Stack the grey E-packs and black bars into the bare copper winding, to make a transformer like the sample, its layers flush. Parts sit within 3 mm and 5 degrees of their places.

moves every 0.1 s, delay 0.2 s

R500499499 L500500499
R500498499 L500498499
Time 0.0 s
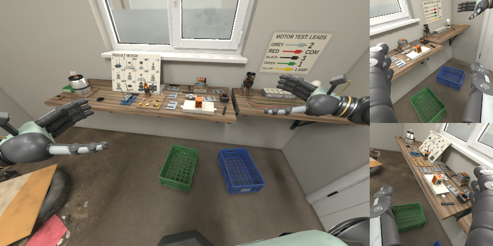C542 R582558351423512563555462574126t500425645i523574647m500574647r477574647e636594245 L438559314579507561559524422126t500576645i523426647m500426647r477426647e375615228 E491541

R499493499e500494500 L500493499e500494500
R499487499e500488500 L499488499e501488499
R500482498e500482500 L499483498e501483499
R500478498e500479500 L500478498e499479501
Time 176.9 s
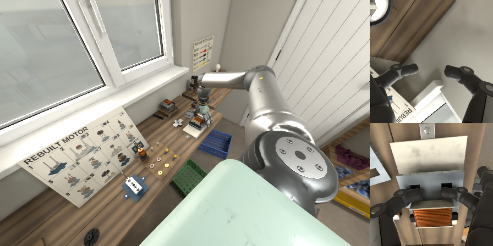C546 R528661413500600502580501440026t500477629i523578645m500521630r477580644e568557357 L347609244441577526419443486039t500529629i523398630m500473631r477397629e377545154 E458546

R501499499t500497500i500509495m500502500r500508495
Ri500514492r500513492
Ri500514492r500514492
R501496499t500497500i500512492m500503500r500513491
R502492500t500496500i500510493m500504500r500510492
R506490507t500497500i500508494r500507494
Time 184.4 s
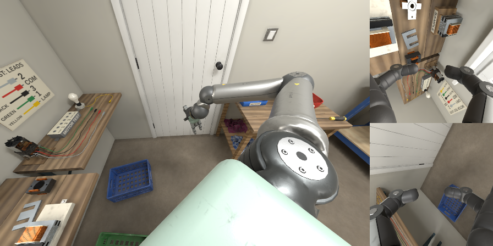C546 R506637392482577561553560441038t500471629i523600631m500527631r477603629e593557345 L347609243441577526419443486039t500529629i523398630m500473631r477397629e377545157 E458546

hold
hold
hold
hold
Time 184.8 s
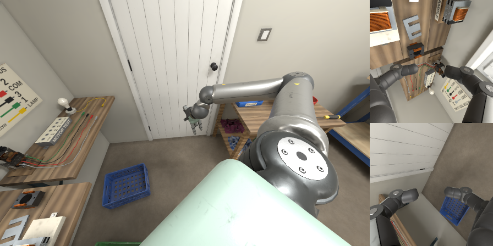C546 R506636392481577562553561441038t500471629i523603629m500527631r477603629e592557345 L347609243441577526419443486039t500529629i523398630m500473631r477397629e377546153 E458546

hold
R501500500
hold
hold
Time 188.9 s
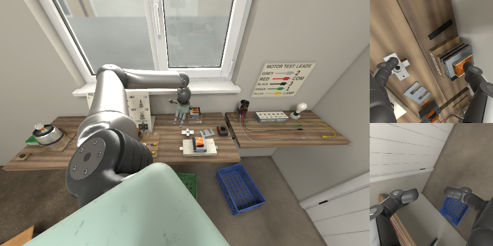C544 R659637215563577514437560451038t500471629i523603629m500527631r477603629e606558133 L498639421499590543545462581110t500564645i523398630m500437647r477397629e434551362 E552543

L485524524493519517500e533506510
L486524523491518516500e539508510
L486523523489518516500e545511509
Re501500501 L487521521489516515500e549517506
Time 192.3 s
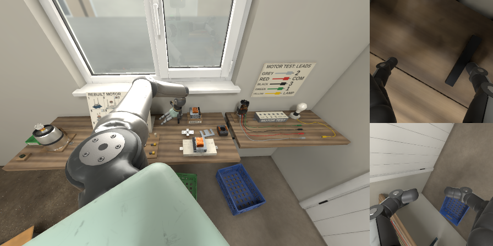C544 R659637215563576514437561451038t500471629i523603629m500527631r477603629e606558132 L476668436473593525588514545114t500568644i523398630m500436647r477397629e459563368 E552543

L479501488t500495501
L485501492t500495501
L492501496
hold
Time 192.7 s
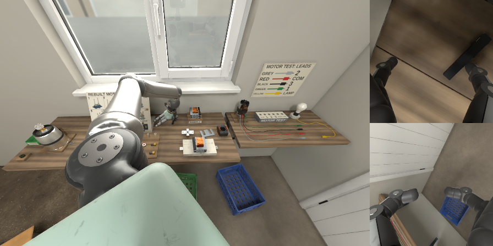C544 R659638215563577514437561451038t500471629i523603629m500527631r477603629e606558133 L468668432473593525588514545113t500567644i523398630m500436647r477397629e448561366 E552543

Lt500495502
hold
L500495500500500501500t500495501m500503500
L501488500t500492500m500506500
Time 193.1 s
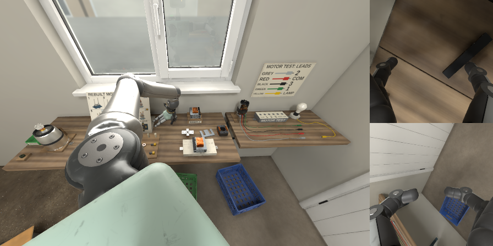C544 R659638215563577514437560451038t500471629i523603629m500527631r477603629e606558133 L466668431473593525588514545112t500566645i523398630m500436647r477397629e446561366 E552543

L503485501500496500500t500501500m500509500
L503489501501490497500m500511500
L502495500503484494500m500511500
L501498500504479493500m500511499
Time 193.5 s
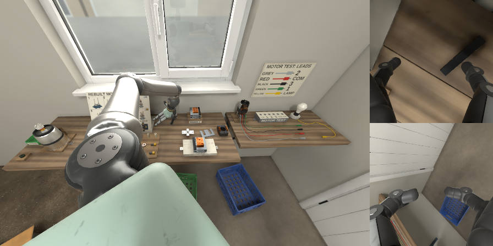C544 R659637215563576514437560451038t500471629i523603629m500527631r477603629e606558132 L467664432472593524586513549101t500562645i523398630m500443647r477397629e446560365 E552543

L502499500504476492500m500511495
L503499501504476491500m500512490
L502500501503476492500m500511487
L502500501503475492500m500510489
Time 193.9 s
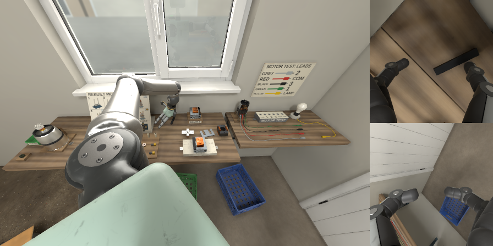C544 R659637215563577514437560451038t500471629i523603629m500527631r477603629e606558132 L468663432476595521567501574090t500565645i523398630m500458644r477397629e446560365 E552543

L503500500503475492500m500510493
L502499500503475493500m500510497
L502499501503476493500t500498499m500506499
L502500501502476493500t500482500i500501501m500504498r500502502
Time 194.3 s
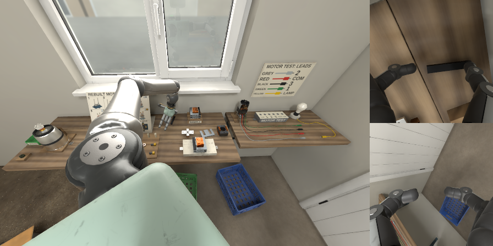C544 R659637215563577514437560451038t500471629i523603629m500527631r477603629e606558132 L470664433480597517534491594077t500565645i523398630m500471631r477397629e447562365 E552543

L502500501502475493500t500491500i500499500m500501500r500500501
L503500500502474493500t500491500m500503500
L502500500501475494500t500493500
L502500500501476494500t500490498
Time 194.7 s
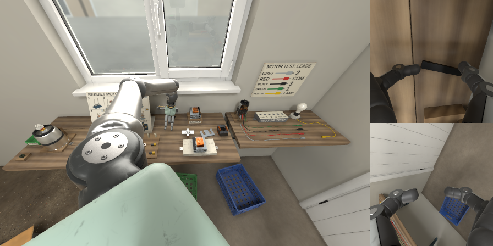C544 R659637215563577514437560451038t500471629i523603629m500527631r477603629e606558132 L471664433485598513495486599061t500555645i523397629m500476630r477397629e448563366 E552543

L503500501501475495500t500491497r500499499
L502500501500475495500t500496499m500501500
L503501500500475495500t500500501
L503501500500475495500t500502502
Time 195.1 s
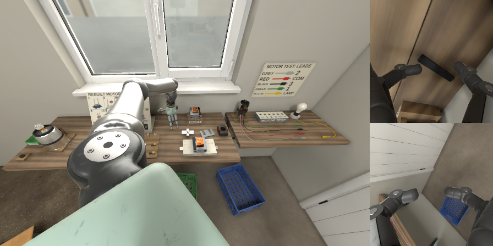C544 R659637215563576514437560451038t500471629i523603629m500527631r477603629e606558132 L472664434489599509457487589049t500545643i523399631m500478630r477399630e450565366 E552543

L502501500500475495500t500507502m500501500
L501501500499474496500t500502502i500501500m500510496r500501500
L502501500499474496500t500490501i500504503m500518491r500504503
L504501501499474496500t500481499i500506505m500520488r500506505
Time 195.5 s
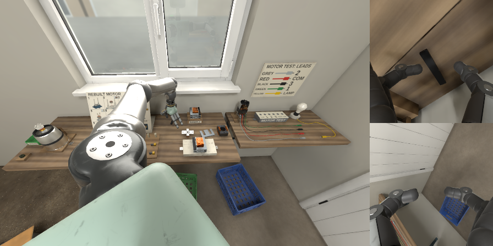C544 R659637215563577514437560451038t500471629i523603629m500527631r477603629e606558132 L473665434494600505426492566051t500549645i523399631m500479630r477399631e453568366 E552543

L502502500498476497500i500506504m500513492r500506504e518504500
L501501499498479497500t500523499i500492493m500485508r500492493
L501503500499484497500t500525500
L500508499500491499500t500520499
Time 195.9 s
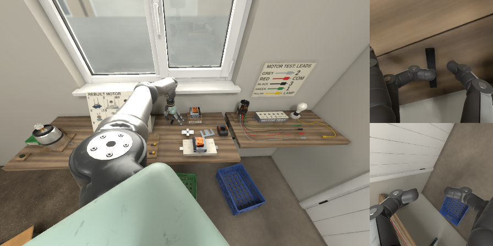C544 R659637215563577514437560451038t500471629i523603629m500527631r477603629e606558132 L475666435498600501406498534018t500534645i523408638m500499620r477408638e459570367 E552543

L500508498500496500500t500504498
L500503499t500500499
Lm500499500
hold
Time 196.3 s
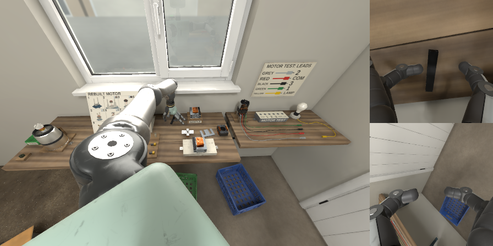C544 R659637215563576514437560451038t500471629i523603629m500527631r477603629e606558132 L475669435500600500402500521058t500555645i523401632m500480631r477401632e463572366 E552543

Lt500498500
Lt500496500
Lt500496500
L500499498t500496500
Lt500497500
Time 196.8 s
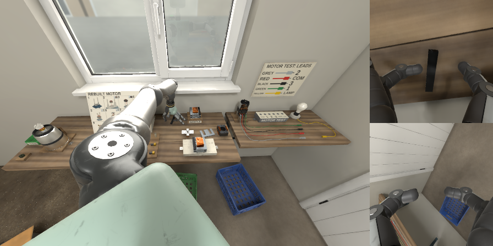C544 R659637215563577514437560451038t500471629i523603629m500527631r477603629e606558132 L475669435500600500402500522057t500554645i523400632m500479631r477400632e464573366 E552543

L500499498
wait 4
Lt500505501m500503499
Lt500499502i500500499m500511495r500500499
Lt500488501i500503502m500519489r500503502
Lt500481500i500505504m500519488r500505504
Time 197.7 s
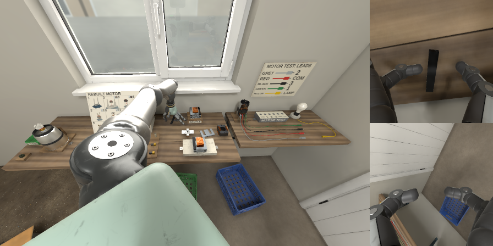C544 R659637215563577514437560451038t500471629i523603629m500527631r477603629e606558132 L475669435500600500402500522053t500550645i523400632m500479631r477400632e464573366 E552543

Lt500482499i500505504m500512493r500505504
Lt500487499i500503502m500504500r500503502
Lt500492499i500502502m500499504r500502502
Li500502501m500498503r500502501
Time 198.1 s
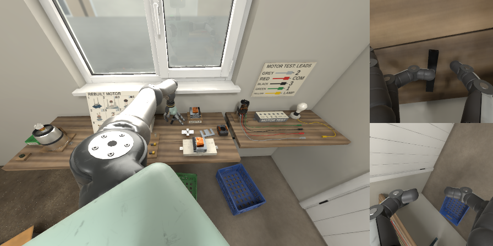C544 R659637215563577514437560451038t500471629i523603629m500527631r477603629e606558132 L475669435500600500402500522022t500538646i523408638m500499619r477408638e464572367 E552543

Li500502502m500499501r500502501
Lt500530500i500494496m500480508r500494496
Li500485488r500485488
Lt500523499
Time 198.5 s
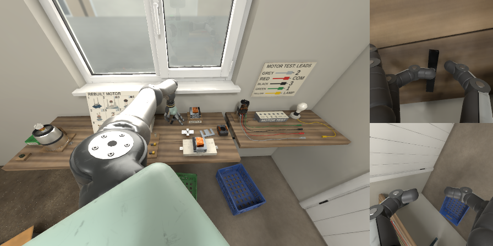C544 R659637215563577514437560451038t500471629i523603629m500527631r477603629e606558132 L476669435500600500402500522015t500531645i523412641m500498623r477413641e464573366 E552543

Lt500508498m500493502r500489491
Lt500503499i500497497
hold
Lt500501500
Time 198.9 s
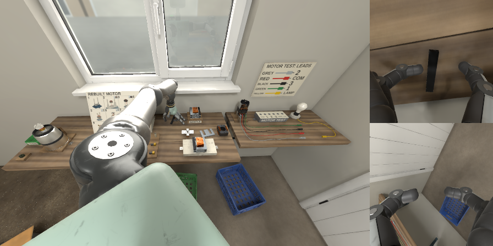C544 R659637215563577514437560451038t500471629i523603629m500527631r477603629e606558132 L475669435500600500402500522058t500556645i523399631m500480630r477403634e464573367 E552543

Lt500497499
Lt500495499
Lt500495500
Lt500495500
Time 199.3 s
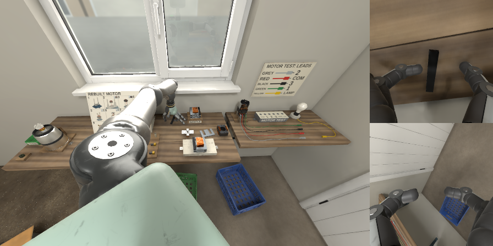C544 R659637215563577514437560451038t500471629i523603629m500527631r477603629e606558132 L475669435500600500402500522059t500556645i523398629m500479630r477399631e464573366 E552543

Lt500495500
hold
Lt500498500
hold
Lt500501500
hold
Lt500505501m500501500
Lt500502502i500503503m500510496r500501500
Lt500491502i500505504m500518491r500503503
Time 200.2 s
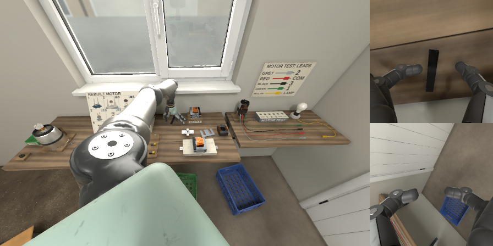C544 R659637215563577514437560451038t500471629i523603629m500527631r477603629e606558132 L475669435500600500402500522053t500550645i523398629m500479630r477399631e464573366 E552543

Lt500481501i500506505m500520488r500506505
Lt500482499i500506505m500513492r500506505
L500499498t500485498i500506505m500505498r500506505
Li500507505m500500503r500506504
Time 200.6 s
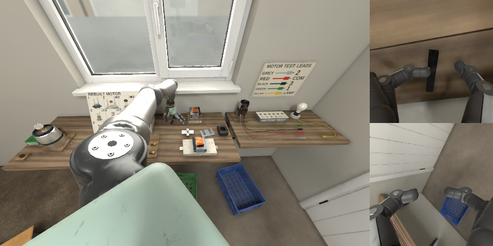C544 R659637215563577514437560451038t500471629i523603629m500527631r477603629e606558132 L475669435500600500402500522040t500549646i523401632m500491625r477402633e464572366 E552543

Li500507505
Lt500498500i500507504m500499501r500503502
Li500507504m500500499r500505503
Li500506504
